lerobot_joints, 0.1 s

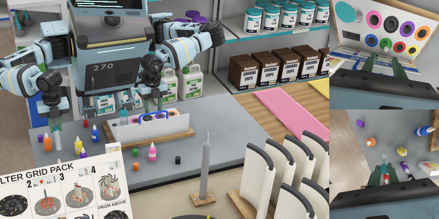R joints 117 59 -76 105 -88 102 -134, 495 -328 145, 0 0 -100, -1 100 0, 21. L joints 139 26 -105 111 99 -77 83, 463 75 122, 10 0 -99, -2 100 0, 45. Torso joints 376. Base. Camera 1914 -425 1142, -78 30 -55, 34 94 2
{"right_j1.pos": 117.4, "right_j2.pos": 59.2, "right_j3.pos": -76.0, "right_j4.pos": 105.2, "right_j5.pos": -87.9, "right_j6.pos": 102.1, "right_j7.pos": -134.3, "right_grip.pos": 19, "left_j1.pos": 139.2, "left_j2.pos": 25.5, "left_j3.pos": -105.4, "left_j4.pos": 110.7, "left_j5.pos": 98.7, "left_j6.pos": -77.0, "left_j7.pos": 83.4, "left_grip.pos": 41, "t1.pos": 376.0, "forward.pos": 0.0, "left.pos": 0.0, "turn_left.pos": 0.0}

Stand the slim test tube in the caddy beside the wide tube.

{"right_j1.pos": 117.8, "right_j2.pos": 58.7, "right_j3.pos": -74.6, "right_j4.pos": 114.5, "right_j5.pos": -84.5, "right_j6.pos": 103.2, "right_j7.pos": -124.1, "right_grip.pos": 14, "left_j1.pos": 141.5, "left_j2.pos": 24.3, "left_j3.pos": -102.4, "left_j4.pos": 105.6, "left_j5.pos": 102.8, "left_j6.pos": -81.0, "left_j7.pos": 81.1, "left_grip.pos": 41, "t1.pos": 375.9, "forward.pos": 0.0, "left.pos": 0.0, "turn_left.pos": 0.0}
